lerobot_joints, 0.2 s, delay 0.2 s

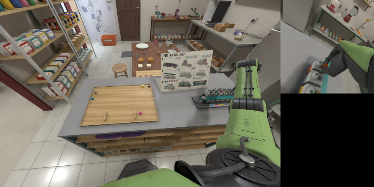R joints 48 57 42 -85 63, 417 -762 122, -1 -4 -100, -27 -96 4, 3, tips 16 34 124, 17 59 125, 7 45 63, -10 43 56. Torso joints 691. Base. Camera 127 -17 584, 65 -14 -75, -21 -98 0
{"j1.pos": 48.3, "j2.pos": 57.2, "j3.pos": 41.6, "j4.pos": -85.2, "j5.pos": 62.6, "grip.pos": 3, "thumb_x.pos": 15.7, "thumb_y.pos": 33.6, "thumb_z.pos": 124.0, "index_x.pos": 16.7, "index_y.pos": 58.7, "index_z.pos": 125.2, "middle_x.pos": 6.7, "middle_y.pos": 45.0, "middle_z.pos": 63.2, "ring_x.pos": -9.9, "ring_y.pos": 42.7, "ring_z.pos": 56.0, "t1.pos": 691.1, "forward.pos": 0.0, "left.pos": 0.0, "turn_left.pos": 0.0}

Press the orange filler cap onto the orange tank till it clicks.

{"j1.pos": 48.3, "j2.pos": 57.2, "j3.pos": 41.5, "j4.pos": -85.0, "j5.pos": 62.6, "grip.pos": 1, "thumb_x.pos": 16.6, "thumb_y.pos": 43.8, "thumb_z.pos": 120.9, "index_x.pos": 17.5, "index_y.pos": 48.8, "index_z.pos": 121.6, "middle_x.pos": 6.6, "middle_y.pos": 44.9, "middle_z.pos": 63.5, "ring_x.pos": -9.9, "ring_y.pos": 42.7, "ring_z.pos": 55.9, "t1.pos": 691.1, "forward.pos": 0.0, "left.pos": 0.0, "turn_left.pos": 0.0}
